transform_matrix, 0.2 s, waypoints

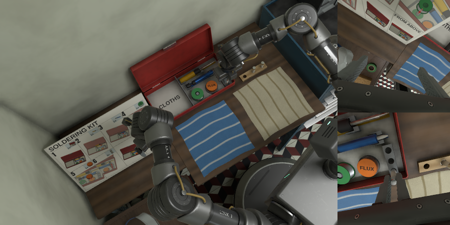R 559 -143 73, 0 0 -100, -32 -95 0, 13. L 568 280 224, 0 0 -100, 0 -100 0, 110. Base. Camera 205 370 1428, 31 -16 -94, -74 -66 -13
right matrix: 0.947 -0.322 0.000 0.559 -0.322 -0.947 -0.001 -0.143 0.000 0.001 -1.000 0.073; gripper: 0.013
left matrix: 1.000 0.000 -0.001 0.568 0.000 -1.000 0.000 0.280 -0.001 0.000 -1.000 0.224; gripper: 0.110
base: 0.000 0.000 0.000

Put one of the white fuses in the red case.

right matrix: 0.948 -0.317 0.001 0.559 -0.317 -0.948 -0.005 -0.143 0.002 0.004 -1.000 0.065; gripper: 0.008
left matrix: 1.000 0.000 0.000 0.567 0.000 -1.000 0.000 0.281 0.000 0.000 -1.000 0.225
